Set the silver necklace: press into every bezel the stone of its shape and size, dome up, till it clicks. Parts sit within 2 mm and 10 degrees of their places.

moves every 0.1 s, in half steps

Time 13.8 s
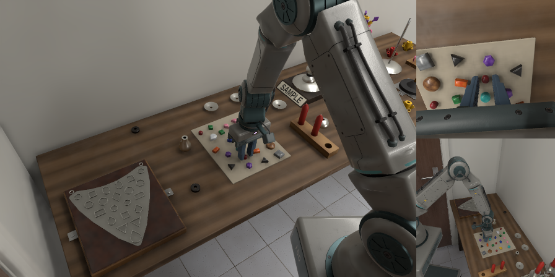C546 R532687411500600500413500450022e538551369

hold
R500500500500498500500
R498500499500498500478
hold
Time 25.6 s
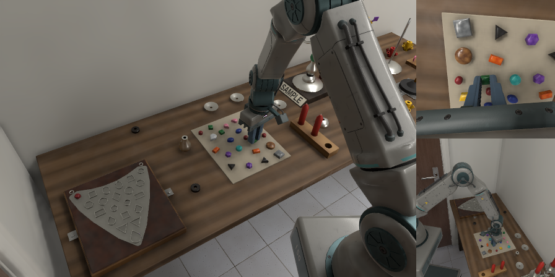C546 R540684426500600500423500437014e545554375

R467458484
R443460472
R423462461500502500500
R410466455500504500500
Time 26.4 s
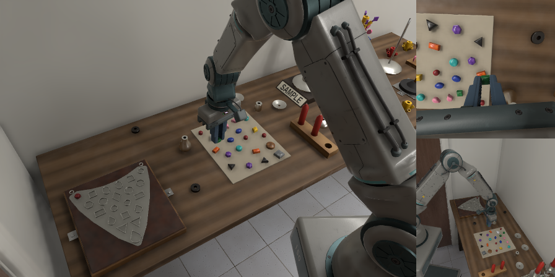C546 R508670411500600500420500440014e530545356

R404480453
R404486453499504502500
R401488453500506503500
R401492453500506500500
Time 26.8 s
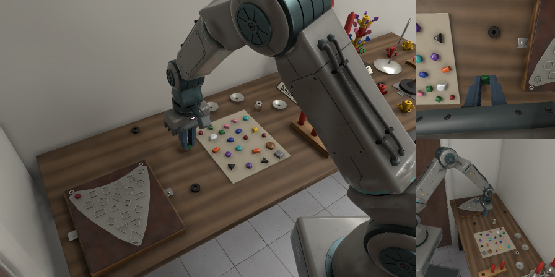C546 R487666401500600500418500443014e521546347

R403498452500504500500
R403502452500504500500
R403504455500504500500
R403510455500504500500
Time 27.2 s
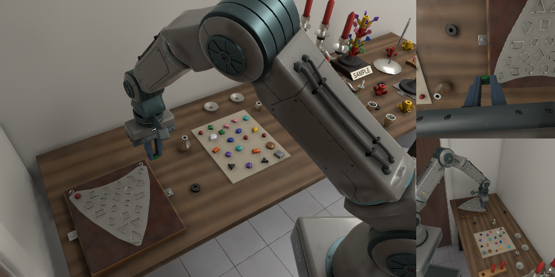C546 R465666391500600500416501446014e511552340

R404514453499506502500e451544468
R404518453e453548469
R404520453500504500500
R409522457500504500500
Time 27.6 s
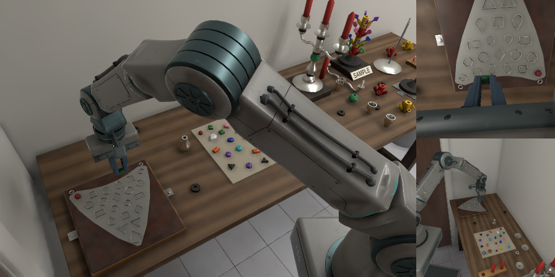C546 R444670381501600500414500449014e501563333

R416524460500504503500
R431526467
R449526477
R469526488500500500500
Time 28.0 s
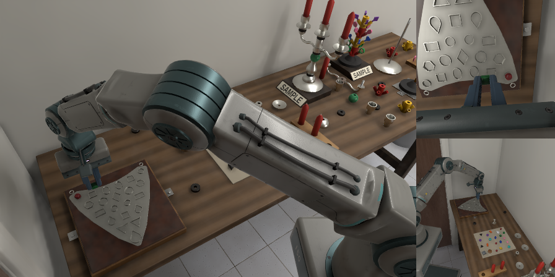C546 R429675374500600500413500450014e494574331

R487522494
R497512497
R500504500
hold
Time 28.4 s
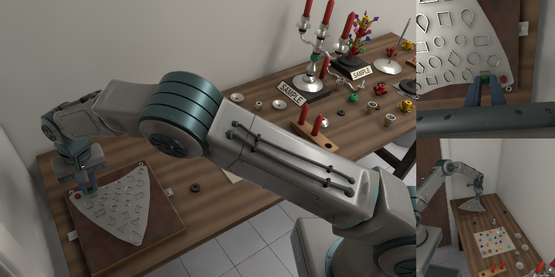C546 R427678373500600500413500450014e492577331

hold
R500504500
R500510500
R502514501
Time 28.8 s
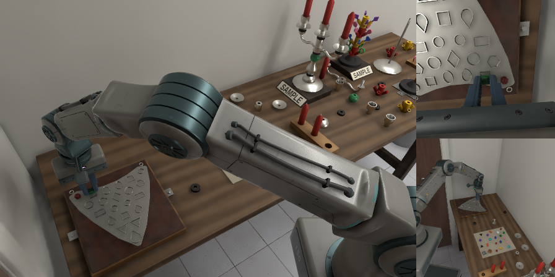C546 R427679373500600500413500450014e492578331

R502512501
R500510500
R500510500
R500508500
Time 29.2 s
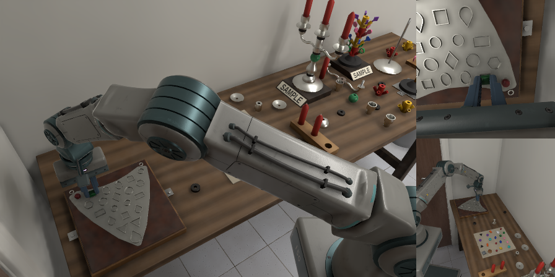C546 R427682373500600500413500450014e492579331

hold
hold
R500506500500500500510
R500506500500500500506
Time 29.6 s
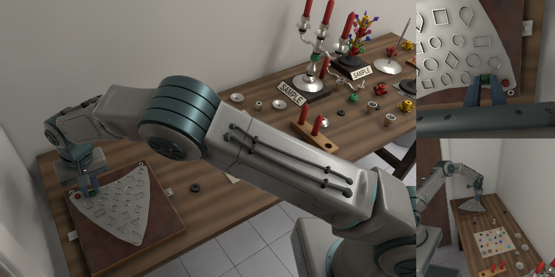C546 R427682373500600500413500450021e492579331

hold
hold
R500492500
R500484500
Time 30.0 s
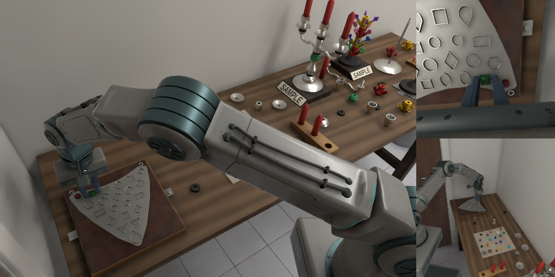C546 R427682373500600500413500450020e492579331

R500482500
R500486500
R500494500500500500480
R500502500
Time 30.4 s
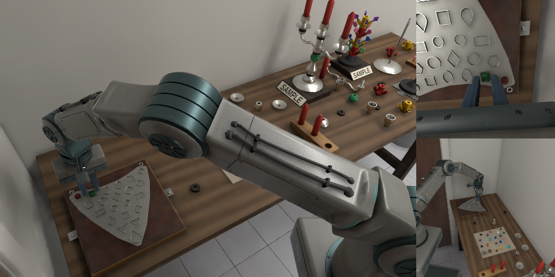C546 R427679373500600500413500450003e492577331

R500508500
R500516500
R500520500
R500528500
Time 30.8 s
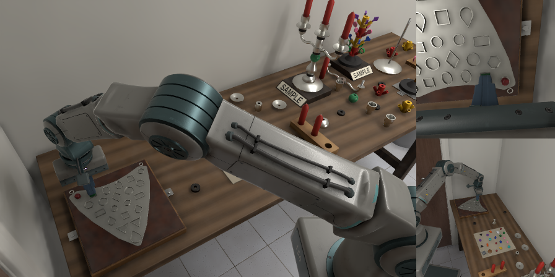C546 R428680373499600500414500450000e492578331

R500530500
R500530500
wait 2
R500516500
R500502500
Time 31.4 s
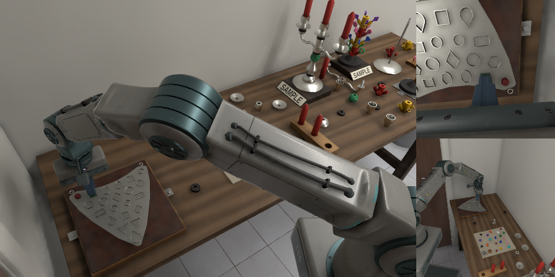C546 R428681373500600500413500450000e492578331

R500490500
R503478503500498500523
R518468509
R536466516500496500500
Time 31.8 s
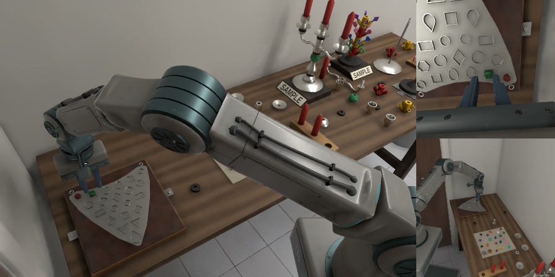C546 R430676374500600500414500449023e493575331

R558468527500488500500
R576474536500480500500
R584478540500472500500
R584480540500466500500
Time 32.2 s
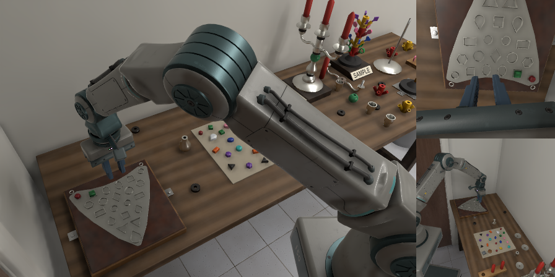C546 R446670382500600500424500435023e501563335

R584482540500464500500
R583486541500464500500
R584488542500462500500
R584490542501464498500
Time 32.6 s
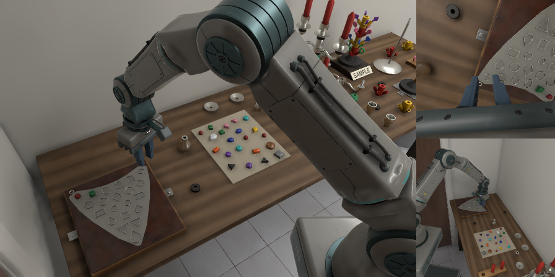C546 R464667391499600500445500417023e512553342

R583494544501464498500
R582498545500464500500
R582500545500464500500
R582504548500464500500
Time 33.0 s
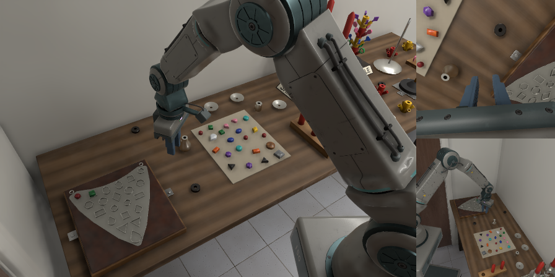C546 R482667401500600500469500405023e522548350

R577508547500464500500
R578512550501464498500
R577516552501464498500
R575518553500464500500
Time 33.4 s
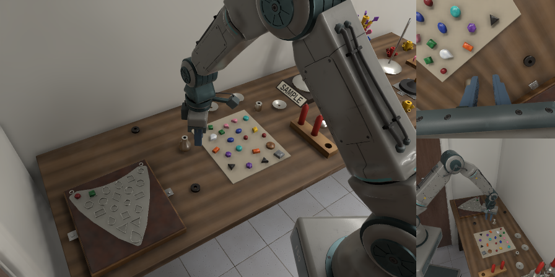C546 R499670411500600500495500400023e531547359

R574522555500464500500
R572524554500464500500
R570526554500470500500
R565530553502478501500
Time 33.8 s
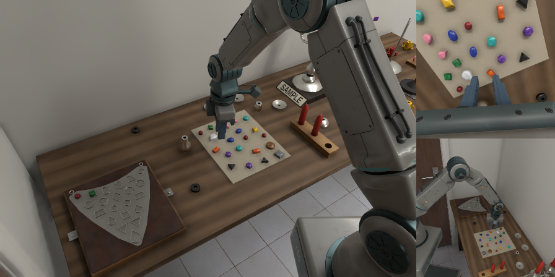C546 R515675423500600500519500402023e541550370

R553532543502486501500
R537532530500494500500
R520528516
R508524506
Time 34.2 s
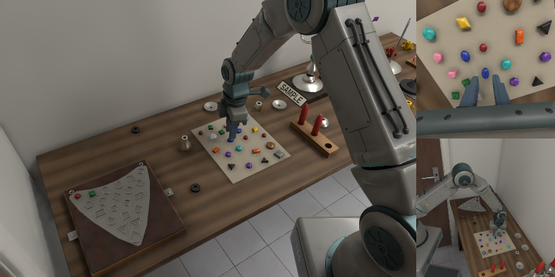C546 R522682429500600499524500403023e546555377

R502514501
R500504500
hold
hold
R500508500
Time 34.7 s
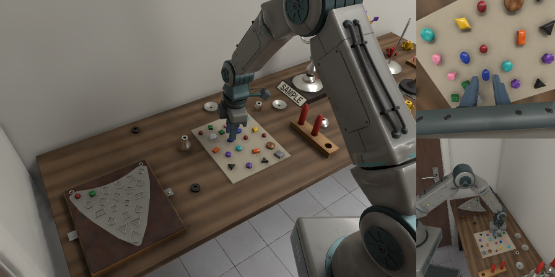C546 R522683429500600500524500403023e545556377

R501514498500502500500
R501518498
R498516499
R500512500
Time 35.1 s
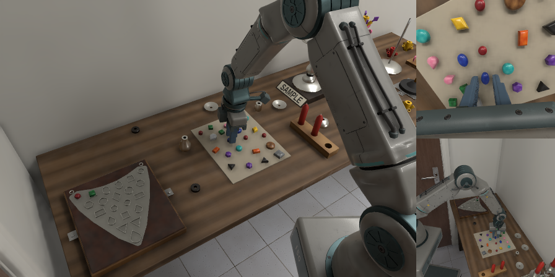C546 R522686429500600500523500403023e545558379

R500508500
hold
hold
R500500500500500500477
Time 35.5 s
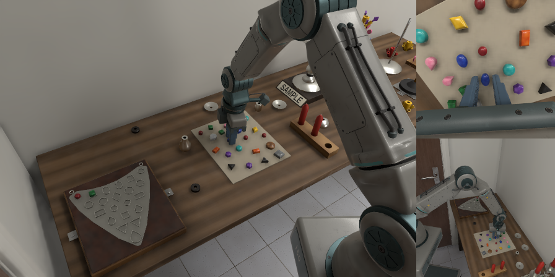C546 R522688429500600500523500403023e544559379

hold
hold
hold
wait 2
R500486500
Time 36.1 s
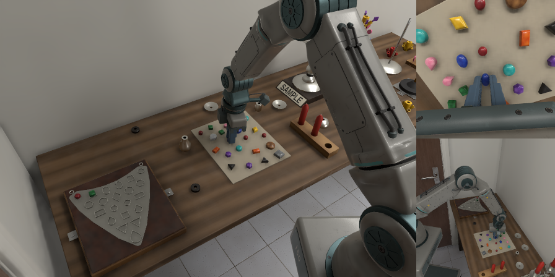C546 R522687429500600500523500403014e544559379

R497472497
R486460486500502500500
R470456473500506500500
R453456457500516500500
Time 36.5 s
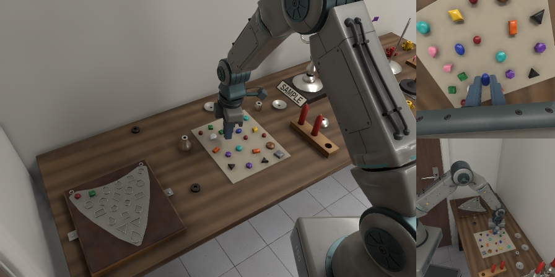C546 R518679425500600500519500402014e544554374

R439462445500526500500
R430468441498534499500
R427472444498536499500
R429476445498538499500
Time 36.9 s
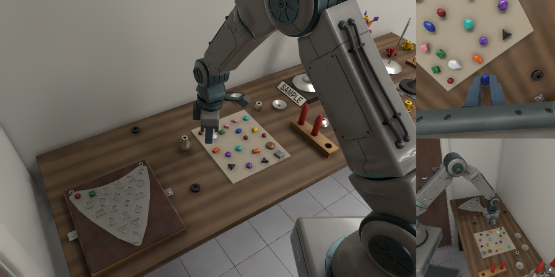C546 R503672413500600500494500400014e535548363

R428478446500538500500e450490447
R426482448500538500500
R423488448500538500500
R423492453500538500500
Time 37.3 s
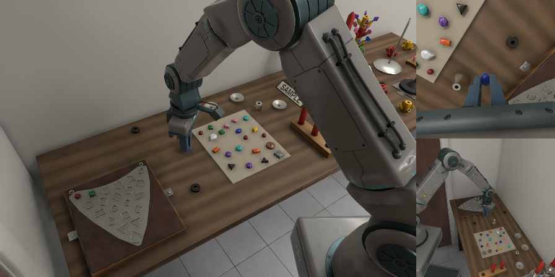C546 R486668401500600500466500406014e525547352

R420494453500538500500
R418498455500538500500
R417502456499538502500
R419506457499538502500
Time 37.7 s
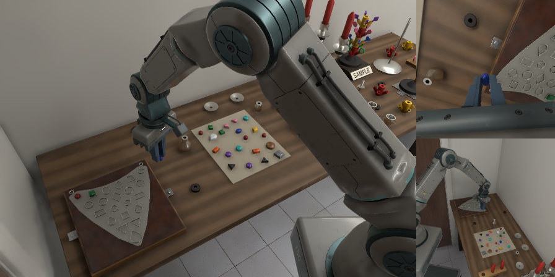C546 R468668392500600500441500419014e515550344

R417508459500538500500
R417512459500538500500
R419514460500538500500
R418516462500536500500
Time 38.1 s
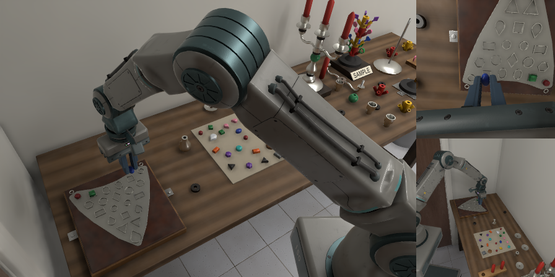C546 R450671383500600500421500439014e505558336

R419520463500530500500
R431524467499520502500
R446526474499510502500
R469526485
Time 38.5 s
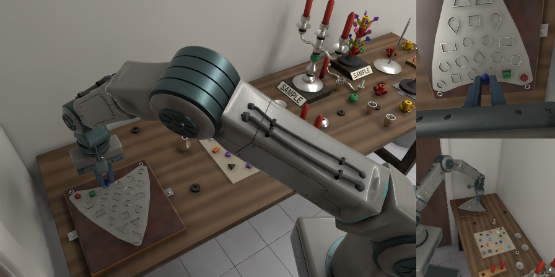C546 R437676377500600500414500450014e497568332

R485524493
R496512499
R502504501
hold
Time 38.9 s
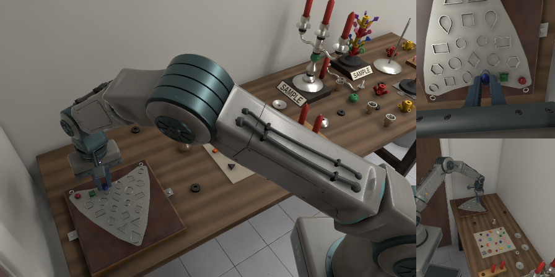C546 R436678376500600500414500450014e495571332

hold
R500504500
R500510500500502500500
R500514500
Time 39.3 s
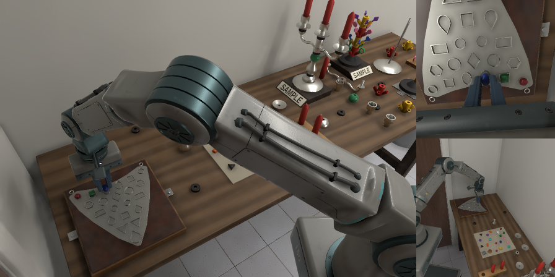C546 R436680376500600500413500450014e495572332

R500512500
R500510500
R500510500
R500508500
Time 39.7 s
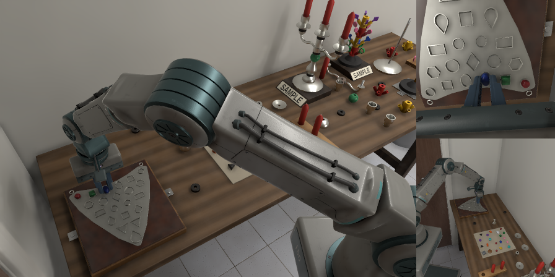C546 R436682376500600500413500450014e494573333

hold
hold
R500504500500500500510
R501504498500500500506
hold
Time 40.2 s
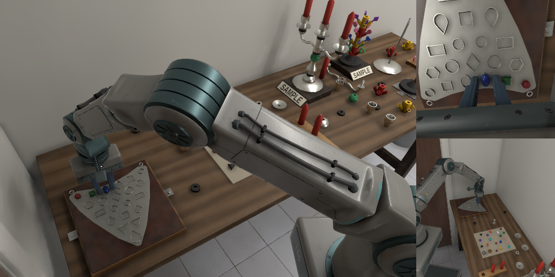C546 R436682376500600500413500450024e494573333

R500500500
R500494500
R500486500
R500482500
